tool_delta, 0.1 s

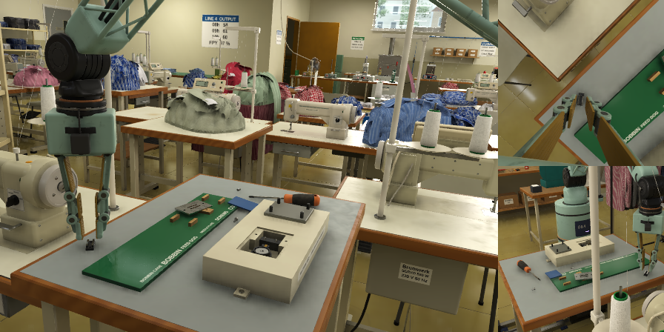R -312 369 765, 0 100 0, 96 0 27, 25. Base. Camera 417, 2 28 96, 100 -5 0

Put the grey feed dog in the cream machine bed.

R499499515500500500500
